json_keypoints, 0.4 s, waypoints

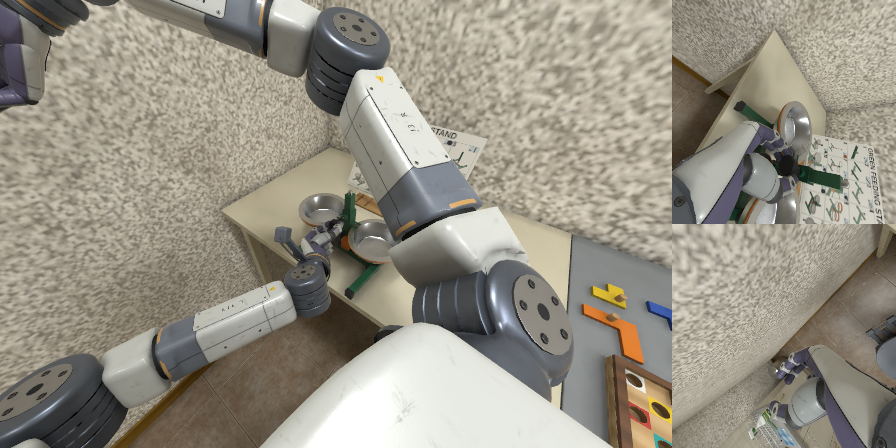R 638 45 1373, 0 100 0, 39 0 -92, 32, tips 15 23 124, 24 71 125, 6 70 125, -10 40 66, -21 39 59. L 396 -367 1008, 10 -99 -2, -79 -9 61, 25, tips 16 -26 124, 23 -66 125, 6 -66 125, -10 -43 56, -22 -42 51. Base. Head -47 44. Camera 106 -60 1425, 49 -53 -69, -74 -68 0
{"right": {"points": [638.7, -75.3, 1373.2, 628.4, 44.7, 1397.3, 648.6, 44.7, 1349.0], "thumb": [15.1, 23.0, 124.3], "index": [24.1, 70.8, 125.5], "middle": [5.7, 70.1, 125.2], "ring": [-10.1, 40.2, 65.7], "little": [-21.4, 39.2, 59.5]}, "left": {"points": [384.1, -247.2, 1010.1, 378.5, -368.5, 1021.8, 413.9, -364.5, 994.7], "thumb": [15.8, -26.2, 124.3], "index": [23.3, -66.2, 125.3], "middle": [6.0, -65.7, 124.9], "ring": [-9.7, -43.5, 55.6], "little": [-21.9, -41.5, 51.1]}, "base": [0.0, 0.0, 0.000], "head": [-0.826, 0.768]}

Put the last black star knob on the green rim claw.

{"right": {"points": [638.9, -75.9, 1373.0, 628.5, 44.1, 1397.2, 648.8, 44.1, 1348.7], "thumb": [14.3, 22.6, 124.3], "middle": [5.7, 70.2, 125.1], "ring": [-10.1, 40.2, 65.5], "little": [-21.2, 39.3, 59.3]}, "left": {"points": [383.8, -248.6, 1009.5, 376.4, -370.1, 1021.6, 415.8, -365.8, 995.4], "thumb": [15.6, -23.9, 124.3], "index": [23.4, -68.4, 125.3], "middle": [6.0, -67.9, 124.9], "ring": [-10.2, -43.1, 55.5], "little": [-21.2, -40.7, 51.7]}, "base": [0.1, 0.0, 0.000]}
